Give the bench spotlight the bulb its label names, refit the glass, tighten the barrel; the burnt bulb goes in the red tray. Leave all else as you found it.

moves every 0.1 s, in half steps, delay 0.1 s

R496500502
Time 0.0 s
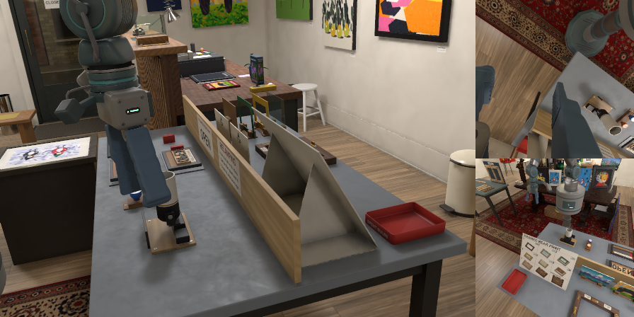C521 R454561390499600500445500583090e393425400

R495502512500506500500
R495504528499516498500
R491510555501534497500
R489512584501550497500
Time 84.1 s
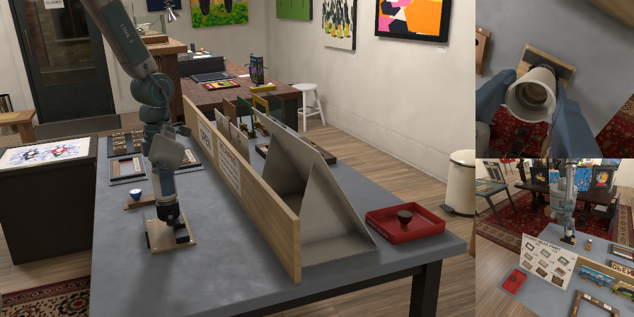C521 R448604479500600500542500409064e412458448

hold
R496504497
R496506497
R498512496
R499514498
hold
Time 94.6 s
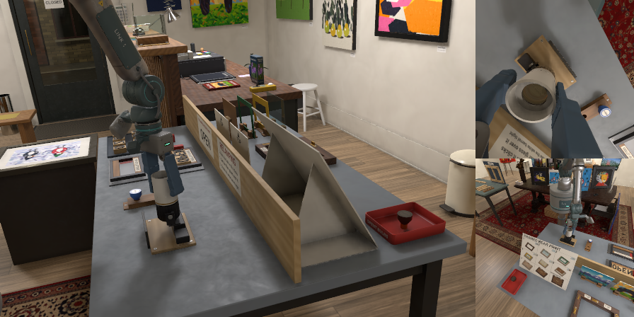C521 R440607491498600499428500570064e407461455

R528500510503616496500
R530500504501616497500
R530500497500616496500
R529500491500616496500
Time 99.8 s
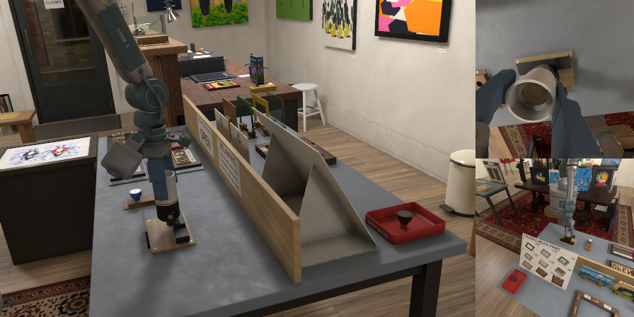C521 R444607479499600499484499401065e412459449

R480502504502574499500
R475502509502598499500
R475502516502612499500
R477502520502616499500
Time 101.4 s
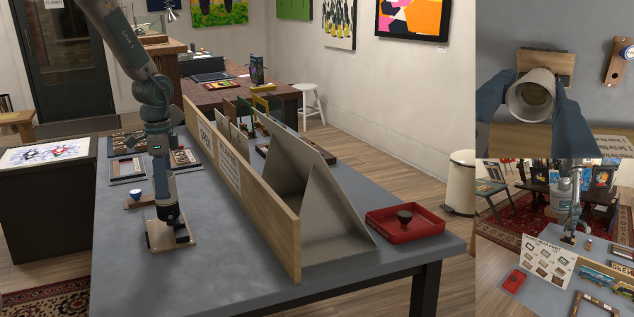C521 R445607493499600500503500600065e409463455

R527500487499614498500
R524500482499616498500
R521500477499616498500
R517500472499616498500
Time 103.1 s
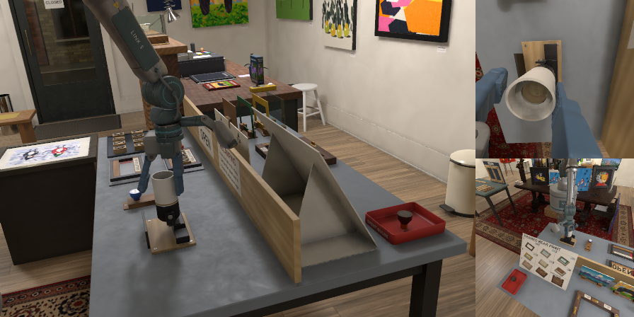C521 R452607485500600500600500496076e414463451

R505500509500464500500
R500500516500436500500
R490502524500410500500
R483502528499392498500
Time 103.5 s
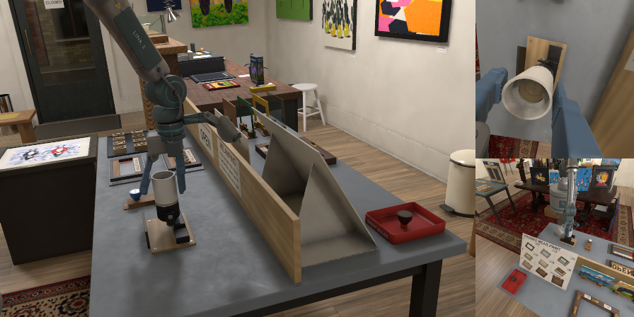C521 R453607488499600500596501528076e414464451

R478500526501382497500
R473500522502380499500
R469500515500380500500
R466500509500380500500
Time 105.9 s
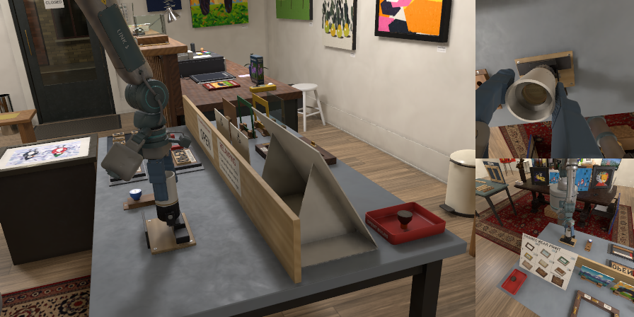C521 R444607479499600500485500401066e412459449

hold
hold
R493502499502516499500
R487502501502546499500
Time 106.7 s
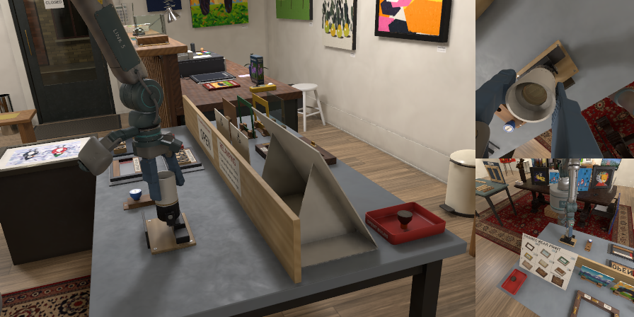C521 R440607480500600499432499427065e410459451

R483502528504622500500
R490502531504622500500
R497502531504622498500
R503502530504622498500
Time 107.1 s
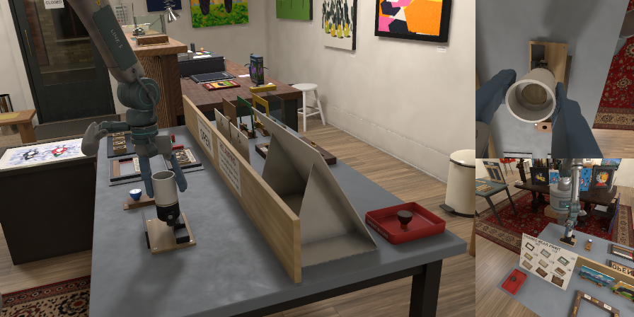C521 R438607486499600498400499504065e408459454

R511502528504622498500
R516502525503622496500
R523500521503622496500
R527500515503622496500
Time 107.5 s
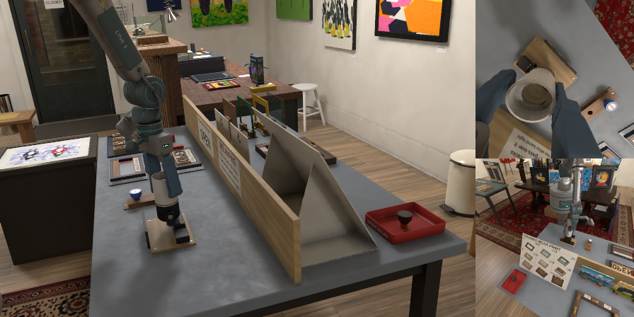C521 R440608491498600499438500578065e408462456

R530500509501622497500
R531500503501620497500
R531500494501620497500
R530500488499622498500
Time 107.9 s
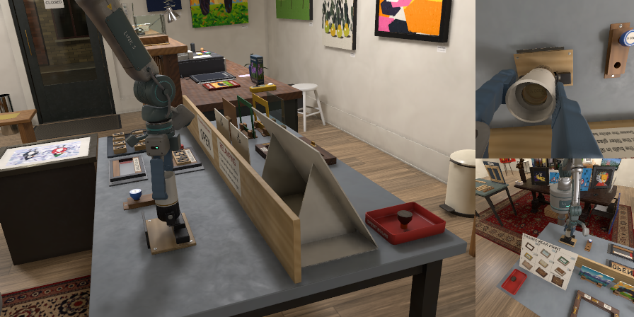C521 R446608493499600500518500598065e410464455

R527500483499616498500
R521500479499606498500
R516500480499588498500
R510500481497570499500
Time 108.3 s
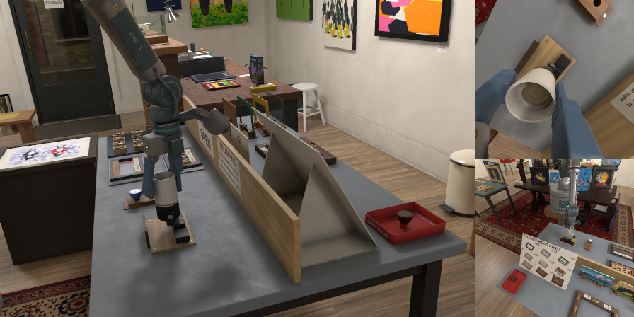C521 R451608490499600501583500556065e412465453

R506500483497558499500
R504500482498554501500
R502500483498552501500
R502500483498550501500
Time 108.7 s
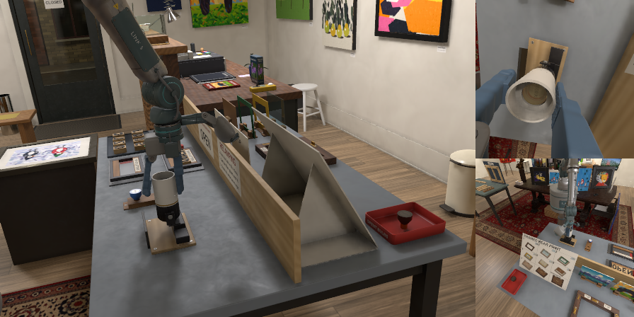C521 R452608488500600501598500517065e414464452

R499500487498538501500
R499500489499524503500
hold
R499500494499508503500
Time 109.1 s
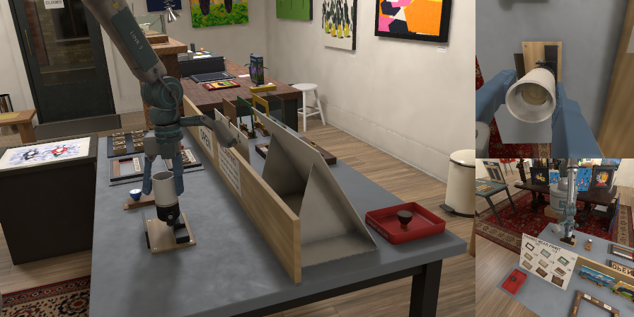C521 R452608486501600500600499499064e414463451

hold
hold
R499500494499506503516
hold
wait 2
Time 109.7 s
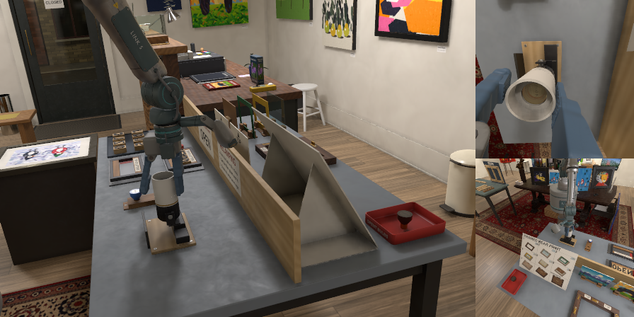C521 R452608486500600500600500497080e414463451

R499500498500502500510
R502488499500502500500
R506468499
R506438499
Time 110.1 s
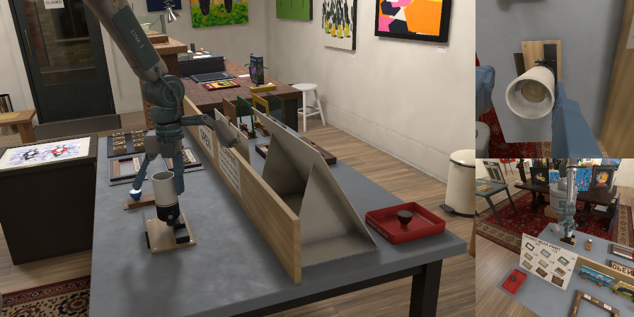C521 R453606485500600500600500495090e414463450

R504416498
R501402497
R499404498
R500424500
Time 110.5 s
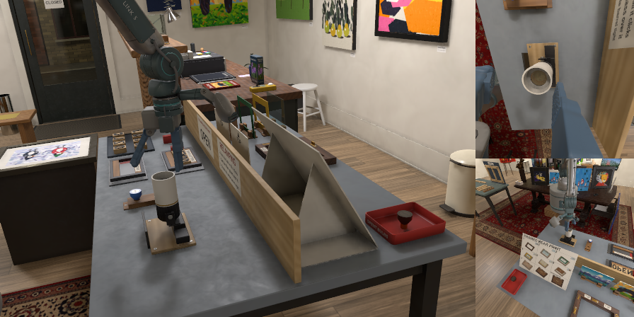C521 R454589485500600500600500495090e410453446

R500448500
R500476500
hold
hold
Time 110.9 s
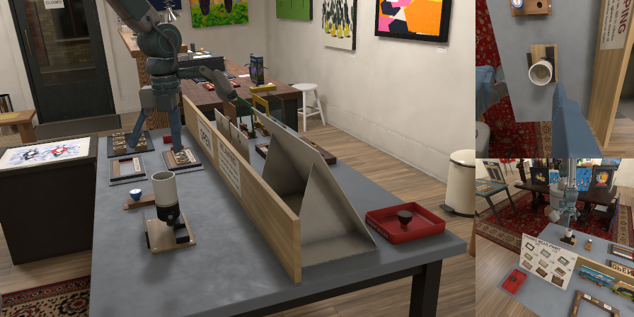C521 R454579485500600500600500495090e406446442

hold
R497500499
hold
hold
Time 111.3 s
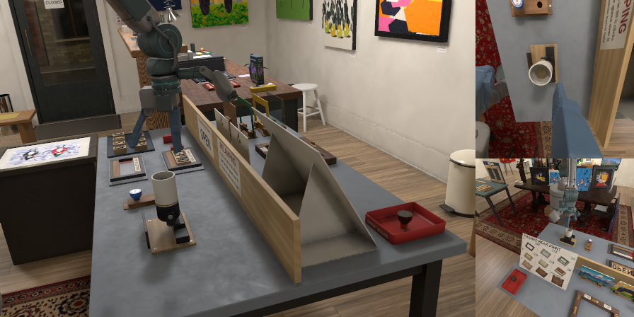C521 R454579485500600500600500495090e406446442

hold
hold
hold
hold
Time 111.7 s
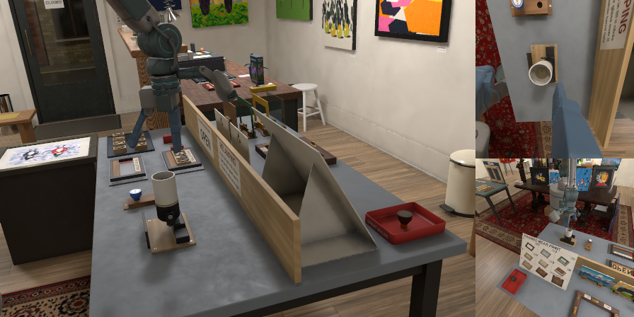C521 R454579485500600500600500495090e406446442

done
